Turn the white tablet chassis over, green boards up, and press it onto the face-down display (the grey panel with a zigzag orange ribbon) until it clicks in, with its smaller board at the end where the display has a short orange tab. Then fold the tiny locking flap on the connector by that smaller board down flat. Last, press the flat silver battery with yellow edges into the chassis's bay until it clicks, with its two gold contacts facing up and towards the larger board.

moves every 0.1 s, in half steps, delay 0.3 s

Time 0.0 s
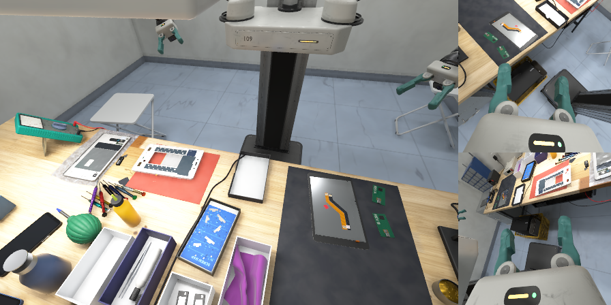C546 R441570451523545413407535494072e461476484 L615581363425559470467506594072e647493431

hold
R496508485502502501500
R491520461505504505500
R486532433510504508500
R481540414513506509500
R479546406513508511500 L482504488502494499500
R478548404514508513500 L457512472505486496500
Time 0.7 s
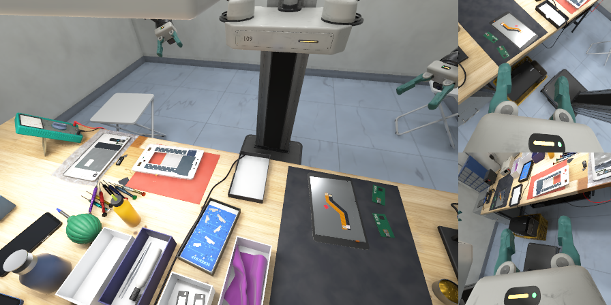C546 R439575441519549415405532497072e460477482 L615581363425559470467506594072e647493431

R478548402514508513500 L432522456507476494500
R478548402516508512500 L414528444510470491500
R478546404516508512500e472526466 L405530439510466491500
R478546404514508513500 L405532439510466491500
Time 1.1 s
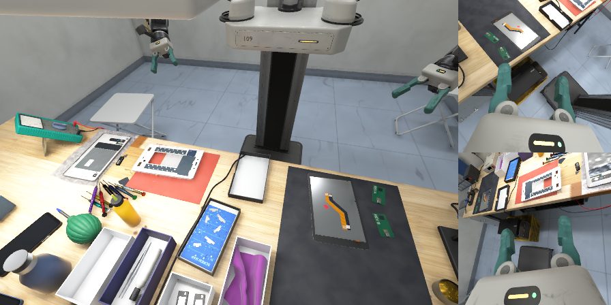C546 R435584422511558419403525504072e454480475 L605584357431562464456504590072e647493428

R478544404514510513500 L405530439510466491500
R479546406514510513500 L405530439509464489500
R478546404516508512500 L410528444509466489500
R479546406516508512500 L423524453508472492500
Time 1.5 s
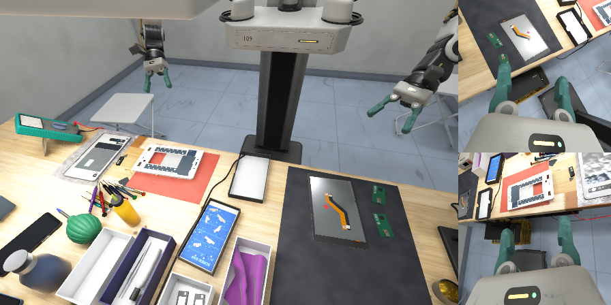C546 R431593405504565424402518511072e448487467 L589590346442568456440500580072e645498415

R479544406514508513500e499536405 L446516469505480495500
R479544408514508513500e519530381 L475506486
R481538414512508513500e533528377 L495500497500496500500
R483532424511508511500e537528393
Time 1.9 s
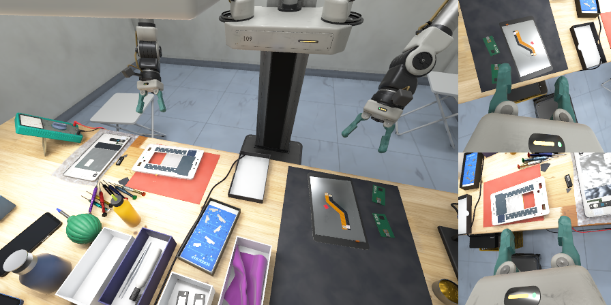C546 R427603386495572431402509517072e445495453 L573596336455574450426500567072e640505401

R486520448508506508500e531520425
R491508475e519510462
Re508502485
R499496502499500502500
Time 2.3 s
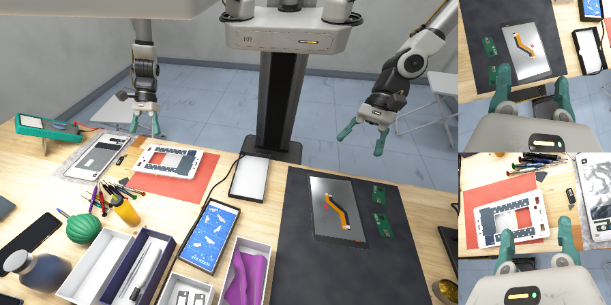C546 R424610371487577437402502521072e450500434 L572596335456574450425500566072e640506401

hold
hold
R497520488500500500493e505522480
R494544477500500500486e510546460
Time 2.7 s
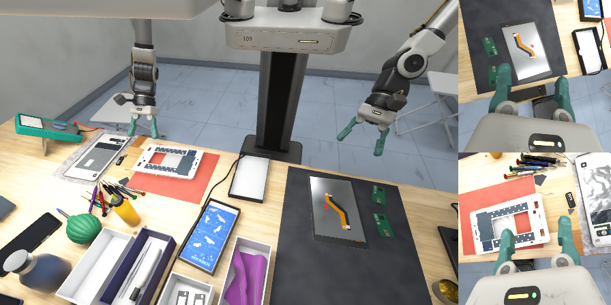C546 R423610370486577437402500521072e452500432 L572596335456574450425500566072e640506401

R492560469e517562448
R492560469501500502500e513564457
R494548477e509554471
R497532488e501538487
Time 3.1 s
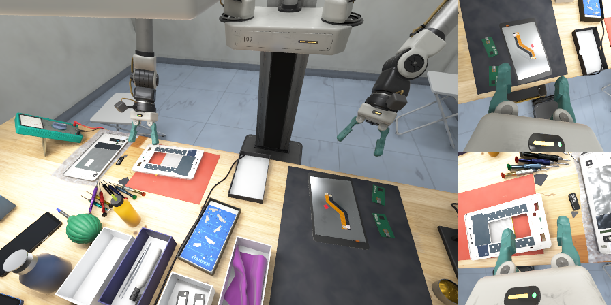C546 R422619365487577437402500521058e453508426 L572596335456574450425500566072e640506401

R498520494
R499514496
R499508498
hold
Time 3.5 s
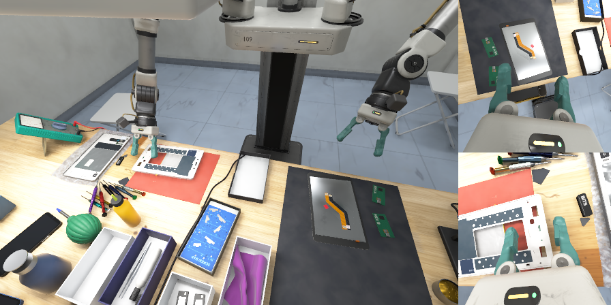C546 R421626363486577437402500521058e454516422 L572596335456574450425500566072e640506401

hold
R501496502500500500467
hold
hold
hold
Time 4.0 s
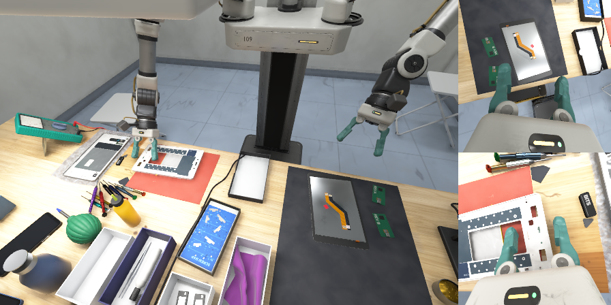C546 R421627362486577437402500521058e454517422 L572596335456574450425500566072e640506401

hold
hold
hold
hold
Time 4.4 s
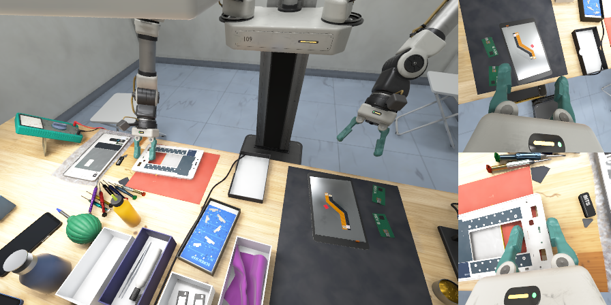C546 R421626362486577437402500521039e454517422 L572596335456574450425500566072e640506401

hold
hold
hold
R502498501
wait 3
R501484504 L491494506508494506500
R504470505 L483490513516490512497
R515458502495498495500 L474486519523484517500
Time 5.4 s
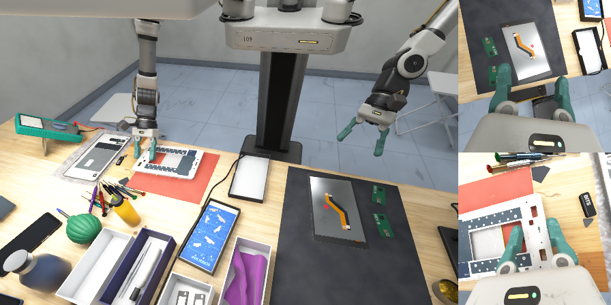C546 R421626362486577437402500521039e454517422 L572596335456574450424500566072e640506401

R530460496491496488500 L471484522526482520495
R548464487484492479500 L469482523529480521500
R563468481480488472500 L468484521529482521500
R573472478477486469500 L466484522527482522500
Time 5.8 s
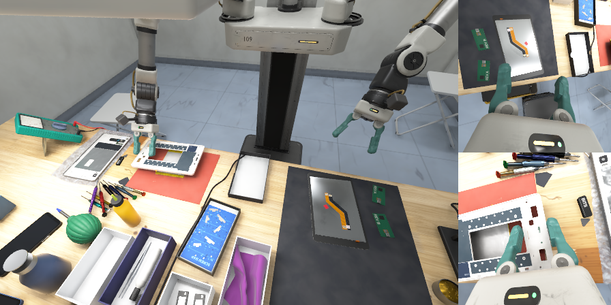C546 R425619362491575434402505520039e454511423 L567593339452576457419480555070e636501399

R576472475477486469500e486504516 L467482523527480524495
R577472477477486469500 L469482523529480523500
R577470477475486469500 L469482523529482521500
R577472477475486468500 L466482522529482521500
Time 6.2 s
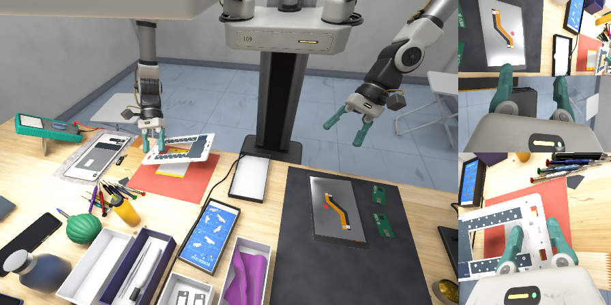C546 R439614357511564424404526509039e452510426 L561590343446576465417458538062e630494397

R577472477475486468500 L467484523529480521496e463476493
R573470478477488469500 L469484523529480521500
R575470480477486469500 L469482523529482523500
R575470480477486469500 L469482523527482524500
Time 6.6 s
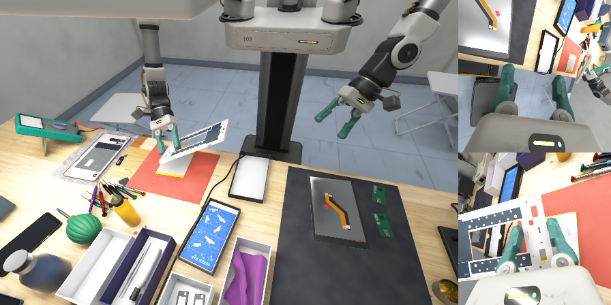C546 R454608352530547417412546494039e451512427 L554587347439574472421441516058e621487395

R573470478475486469500 L467482523527482522496
R571470479475488469500 L466482522529480521500
R573470480475488469500 L466482522529480523500
R574470482477486469500e504544491 L468482521529480523500
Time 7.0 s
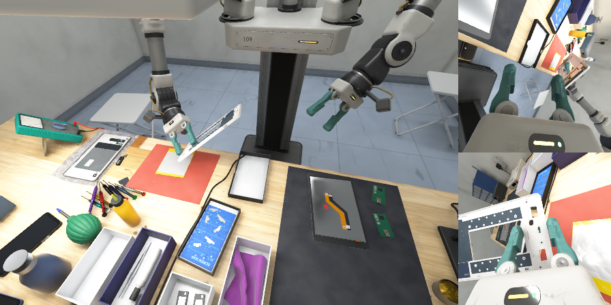C546 R467603348543528415422560480039e451517426 L548584350432569476429429497054e617485395

R573470480477486469500 L469482523529482523496
R571470481477486469500 L469482523527482522500
R571470481477488469500 L468482521527482522500
R572470483477488469500 L468480521529480521500
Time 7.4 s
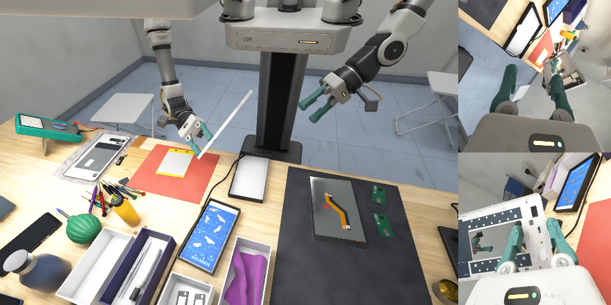C546 R483597343556501417441571461039e451525424 L541580355424562480445422470050e616484394

R572470483475488469500 L468480521529480523496
R570468483476486471500 L468482521527480524500
R569470481478488471500 L468482521527482522500
R562474483481490474500 L472484520524484518500
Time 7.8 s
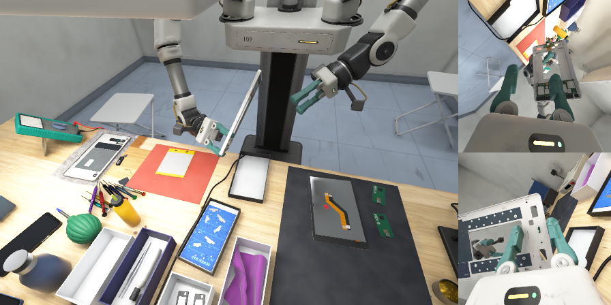C546 R495592340560479423458574447039e456535419 L535577358419555481460423451046e618486394

R549478489484492478500 L478486516521486515500
R529486494490494486500 L486490510513492511500
hold
L499498502
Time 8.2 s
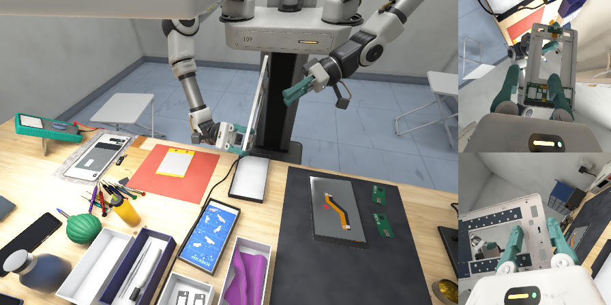C546 R509587336560456433478571433039e464544415 L529574362414546480478429433046e620489393

hold
hold
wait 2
L501498504
hold
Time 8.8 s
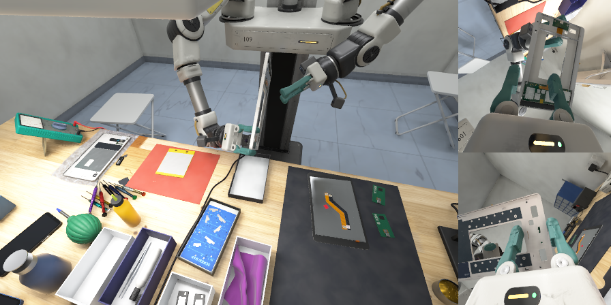C546 R509587336560455434478571433039e465546415 L529574362413546480479430432046e620490392

L499496504
hold
R501496502
hold
L494504500
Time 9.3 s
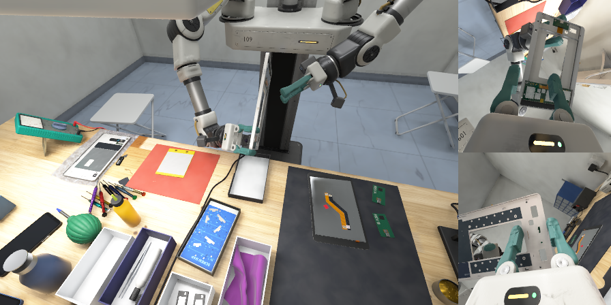C546 R509587336560455434478571433039e465546415 L529574362413546480479430432046e620490393

L481510499
L468518496
L457522495501500502500
L457522493
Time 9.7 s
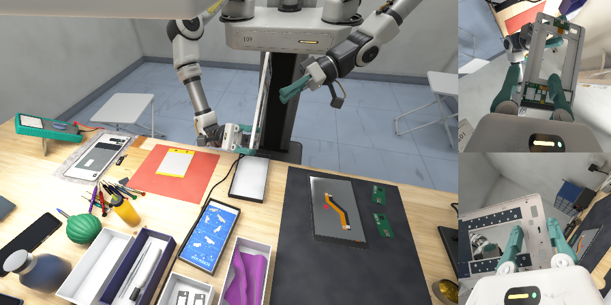C546 R509586336560455434478571433039e465545415 L527575362413546480479430432046e619491391

L463516493
L474512495
L481508497
L487506499
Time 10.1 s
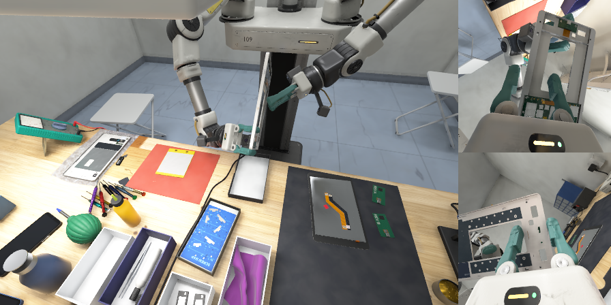C546 R509586336560455434478571433039e465545414 L518579360413545480479430432046e614497385

hold
hold
hold
L501498502500498500468
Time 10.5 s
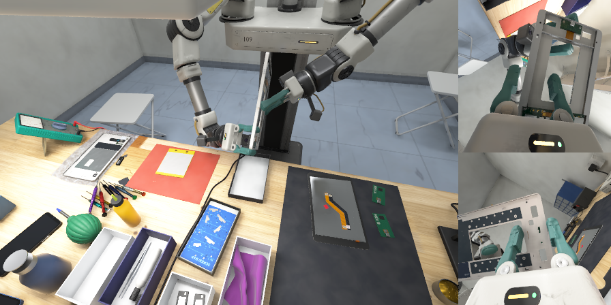C546 R509586336560455434478571433039e465545415 L516581359413545480479430432046e611498383

hold
L499498502500500500500
hold
R501498502
hold
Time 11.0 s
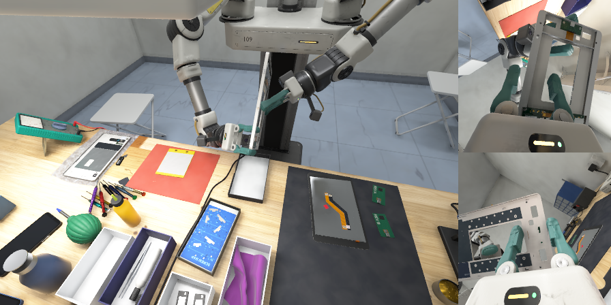C546 R509586336560455434478571433039e465545415 L516581359413545479480430432032e611498383

hold
hold
R501498502500500500516
hold
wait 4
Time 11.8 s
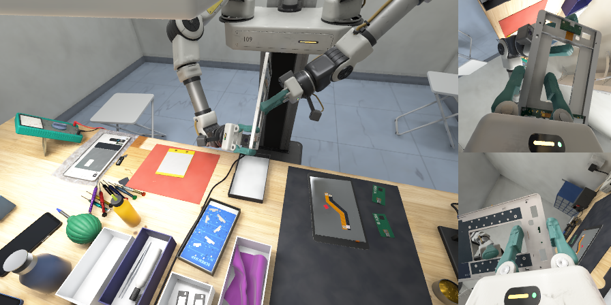C546 R509586336560455434479571433039e465545415 L516581359413545480480430432032e611498383

R494504510
R482512524
R472520535501500502500e481510520 L506502498496502495500
R468524542503500503500 L514506492491504488500
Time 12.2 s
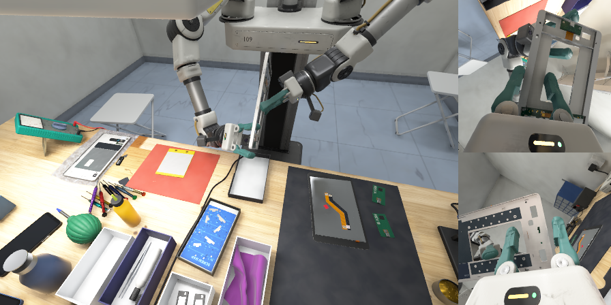C546 R508587337560455433478571433055e465545415 L516581359413545480480430432032e611498383

R477524537509502510494 L525512485484508479500
R491518529515504519500 L532518479480512472500
R505510519519506526488 L537520475479512468500
R513510517522506529500 L538520473479512468500
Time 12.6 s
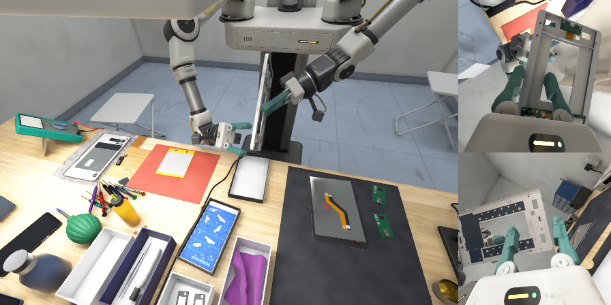C546 R503592343561459432476572435055e460546419 L519582358416550480472428437032e610496384

R512510515524506529495 L538520473479512468500
R513510517525506531500 L536520474477514469500
R512508515525506531495 L537518475477514469500
R513508517525506531500 L537518475477512467500
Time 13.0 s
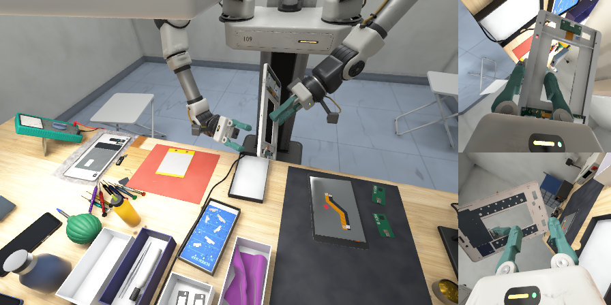C546 R505595347563484424458575450038e456535420 L527587351428566478449428453032e607492385

R513508517524506529495 L538520473478512466500
R513510517524506529500 L536520474478512466500
R512510515524506529495 L538520473479512468500
R512508515525506531500e512448499 L538516473477512469500
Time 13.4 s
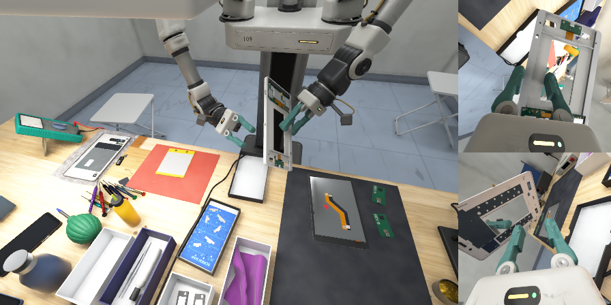C546 R507597350560510420440572464028e455522420 L534592346442577473430436469032e600487386

R511508518525506531494 L538518473477512469500
R512508520524506529500 L538516473477512469500
R512510520524506529495e550436478 L538518473477512467500
R511510518525506531500e573434470 L538516473477512467500
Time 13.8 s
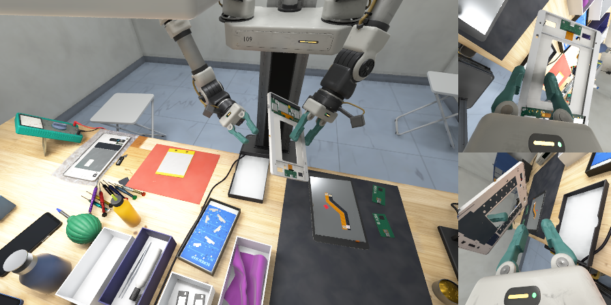C546 R509599353553532421427564477017e457512420 L540595341454582467417447483032e587483388

R511508516524506529500e583438469 L538516473477512467500
R511506516521506525500e579446477 L538518473477512467500
R507502511513504517500e562464483 L538518473477512467500
R502500506506502509500 L536518474477512469500
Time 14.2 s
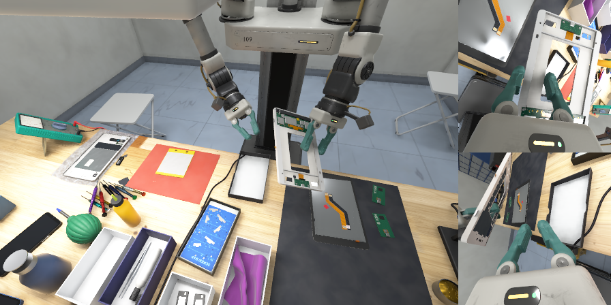C546 R512601356540556428414550491012e469500415 L549600335471585456405467499032e572484390

R501498502503502503503 L536516474477512469500
L538518473477512467500e411556522
L538518473477512469500e409570525
L536520474480512470500e414580527
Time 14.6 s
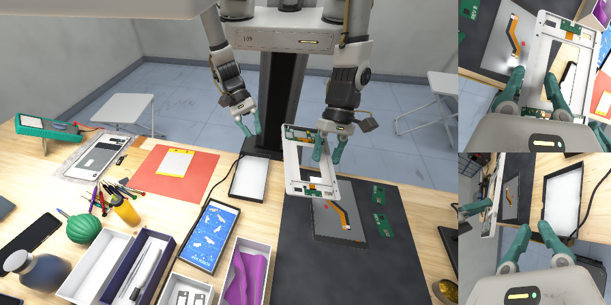C546 R512601357535562430411545495012e477495413 L555603330483583447401486510032e558490392

R501498502498500499495 L536530472483508476500e434588516
L533542470488504487500e464584497
L530552473494502493500e489576482
L527550478
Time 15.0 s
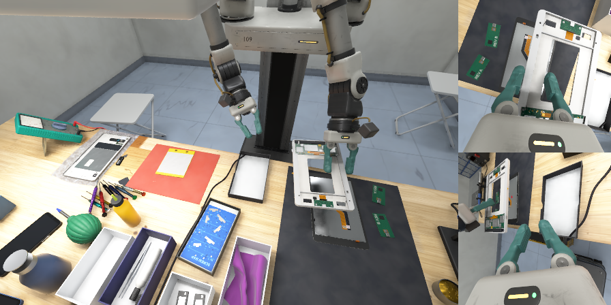C546 R512601357535562429411545495015e477495413 L563609323495577436402509519032e542504396

L519538487
L512518497
hold
hold
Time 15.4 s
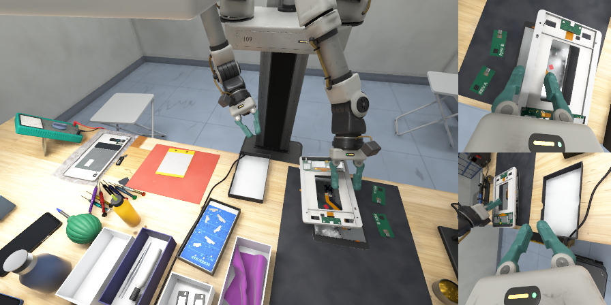C546 R512601357535561429411545495008e477495413 L567618318496576435402511519032e541516393

L501500502
L501500502
hold
hold
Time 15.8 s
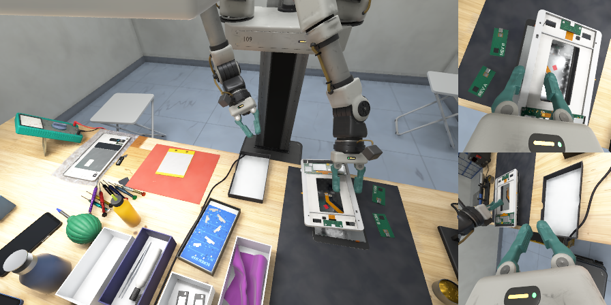C546 R512601357535561429411545495008e477495413 L567618318496576435402511519032e542517392

hold
L508506492
L518514481
L524520475501500502500
L524522475
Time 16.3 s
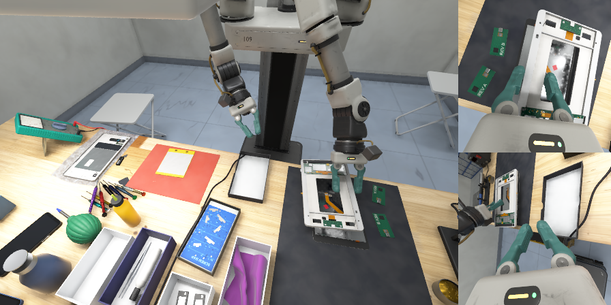C546 R512601357535561429411545495008e477495413 L568618318496576435402511519032e542518392

L518520483
L510514491
L504510499
L501506502498500501508
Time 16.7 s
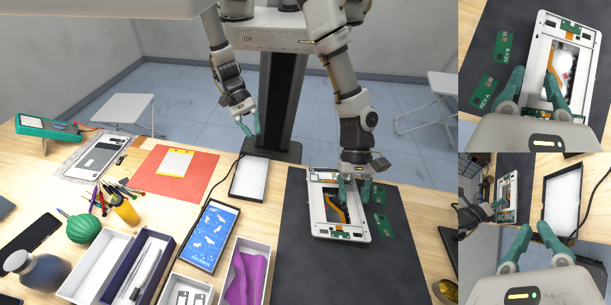C546 R512601357535561429411545495008e477495413 L572624312496576435402510519032e547522387

L501504502
L501500502500500500510
L501498502500500500504
hold
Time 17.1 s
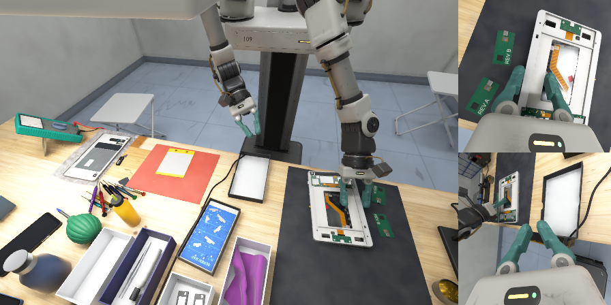C546 R512601357535561429411545495008e477495413 L573625312495576435402510519036e547524387

hold
hold
L501498502500500500510
L501498502500500500506
hold
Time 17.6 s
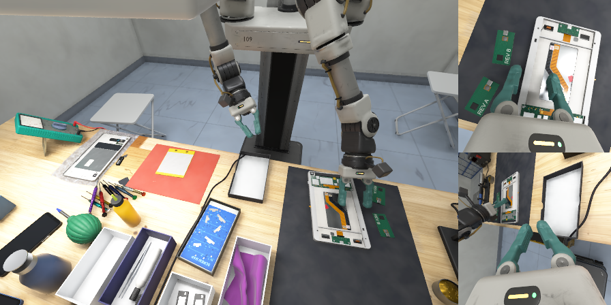C546 R512601357535561429411545495008e477495413 L573625312495576435402510519039e547524387

hold
hold
hold
hold
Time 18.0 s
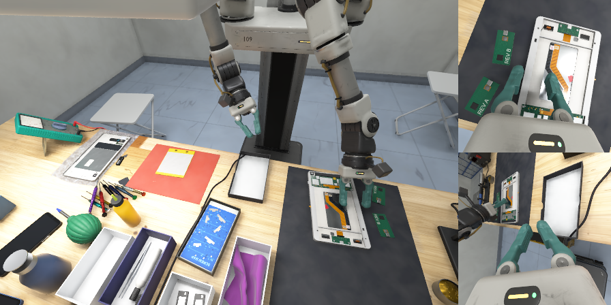C546 R512601357535561429411545495008e477495413 L573625312495576435402510519040e547524387

hold
hold
hold
R513504501e518502491 L500488500
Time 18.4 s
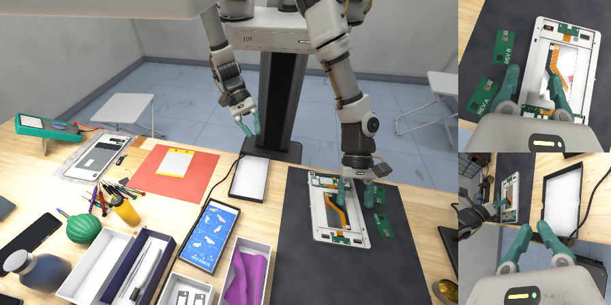C546 R512601357535561429411545495008e477495413 L573625312495576435402510519042e547524387

R526510497e538508479 L498476501500500500513
R540516495e551510474 L486472502502500508500
R546516496501500502500e559512474 L469478502504502514523
R549518497e562514477 L455498502504500515500
